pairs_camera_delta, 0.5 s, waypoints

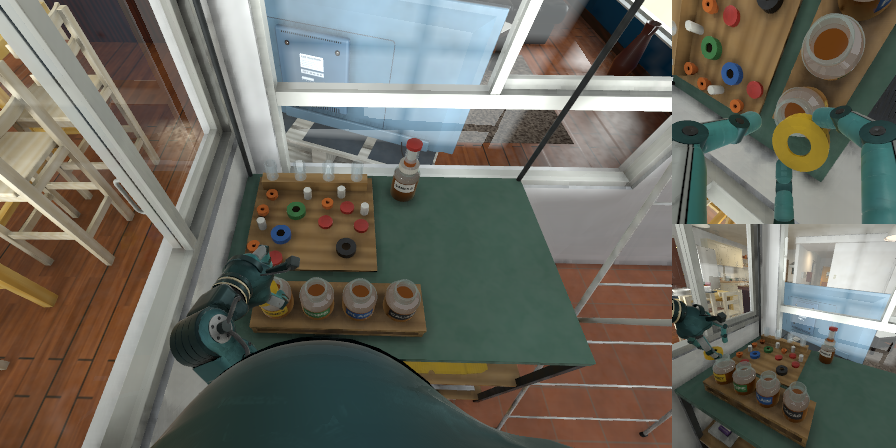R -149 120 671, 8 17 98, -15 98 -16, 60, tips 0 -34 150, 35 20 152, -35 20 152. Base. Head -8 55. Camera 820, 0 -57 -82

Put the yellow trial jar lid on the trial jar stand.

position x=+6 y=-8 z=+35 rotation rx=-0.5 ry=-0.1 rz=+0.0 grip=-15 thumb thumb_x=+0 thumb_y=+0 thumb_z=+0 index index_x=-11 index_y=-6 index_z=-2 middle middle_x=+10 middle_y=-6 middle_z=-2 | base forward=+0 left=+0 turn_left=+0.0 | head pan=+0.2 tilt=+0.0
